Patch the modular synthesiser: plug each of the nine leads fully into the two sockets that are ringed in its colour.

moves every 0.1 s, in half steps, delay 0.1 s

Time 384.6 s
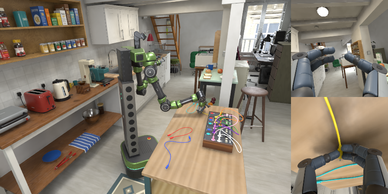C523 R633718647495599513423504437002t500492626i512511630m488511630e540689637 L550606838549449571587522456021t500520630i512482631m488482631e477694755

R498470498
R498462498
R500458498
R500462498
R500466498
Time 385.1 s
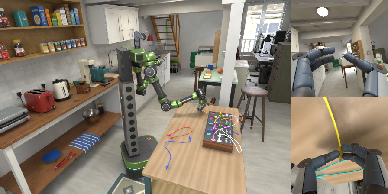C523 R633711647495599513423505437002t500492626i512511630m488511630e542688636 L550606838549449571587522456021t500520630i512482631m488482631e477694755

R498474498
hold
hold
hold
hold
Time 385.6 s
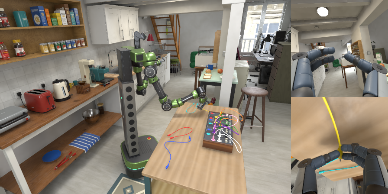C523 R633708647495599514423505437002t500492626i512511630m488511630e543688636 L550606838549449571587522456021t500520630i512482631m488482631e477694755

hold
hold
hold
hold
hold
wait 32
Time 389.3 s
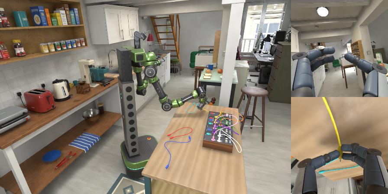C523 R633708647495599514423505437002t500492626i512511630m488511630e543688636 L550606838549449571587522456021t500520630i512482631m488482631e477694755

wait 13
R500472492
R500440486
R501402478
R501384474500500498500
R501384472496500488500
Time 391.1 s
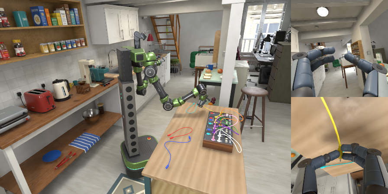C523 R633695645495599514423505437002t500492626i512511630m488511630e548685635 L550606838549449571587522456021t500520630i512482631m488482631e477694755

R499396474493498474500
R499406476489496464500
R499406474485496456500
R503404468483496454500
R507402462481498452500
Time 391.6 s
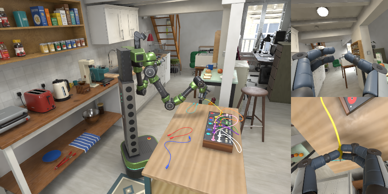C523 R634675640519598506427518434002t500492626i512511630m488511630e550684633 L550606838549449571587522456021t500520630i512482631m488482631e477694755

R513400452479498453500
R519398442479500453500
R526396431477502455500
R534396419475504457500
R542400407473506463500
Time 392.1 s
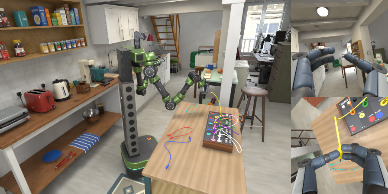C523 R639654628549587492435530431002t500492626i512511630m488511630e553682630 L550606838549449571587522456021t500520630i512482631m488482631e477694755

R551406399473508467500
R561420396473510475500
R569434392474510483500
R581456390476508491500
R591478390480506499500
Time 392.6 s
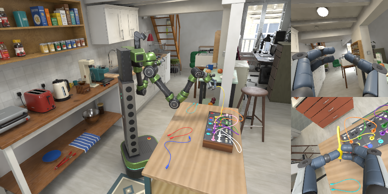C523 R652637607561575473435527429002t500492626i512511630m488511630e563674622 L550606838549449571587522456021t500520630i512482631m488482631e477694755

R601504395482502508500
R605526401486500516500
R608544407487498522500
R606556413489498526500
R598568420489496528500
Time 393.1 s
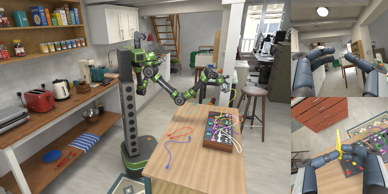C523 R674642587553578465433513427002t500492626i512511630m488511630e574661614 L550606838549449571587522456021t500520630i512482631m488482631e477694755

R578576432487494526500
R521590459482492512500
R460598491476490495500
R412600518472488483500
R389586535471488479500
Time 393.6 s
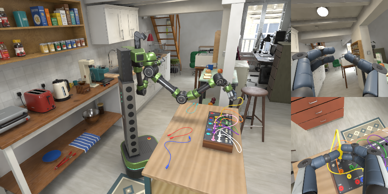C523 R677659580550576458436499423002t500492626i512511630m488511630e571665615 L550606838549449571587522456021t500520630i512482631m488482631e477694755

R389564543469488475500
R399546547467490471500
R417536544465492467500
R433534538465494465500
R445544531465496463500
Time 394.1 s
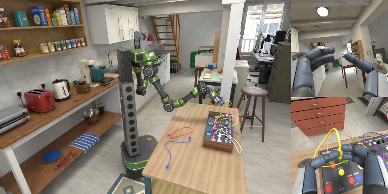C523 R658668589566552446441492420002t500492626i512511630m488511630e543687627 L550606838549449571587522456021t500520630i512482631m488482631e477694755

R455556523467498461500
R468568515467500459500
R478576509469500459500
R486578504471500463500
R490578500475500467500
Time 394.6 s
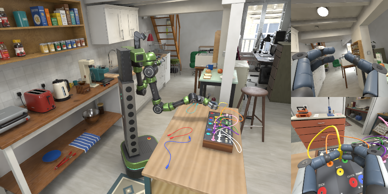C523 R652680593577520439440490421002t500492626i512511630m488511630e520694636 L550606838549449571587522456021t500520630i512482631m488482631e477694755

R494574496483502478500
R496568494
R498548494
hold
hold
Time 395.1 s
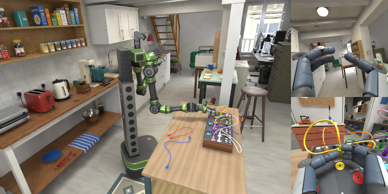C523 R652692593578507437438490422002t500492626i512511630m488511630e515695638 L550606838549449571587522456021t500520630i512482631m488482631e477694755

hold
hold
hold
hold
hold
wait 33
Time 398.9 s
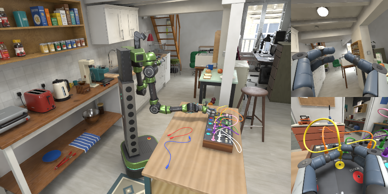C523 R652692593578507437438490422002t500492626i512511630m488511631e515695638 L550606838549449571587522456021t500520630i512482631m488482631e477694755

hold
hold
hold
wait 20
R498502500500500498500
R496506502498500494500
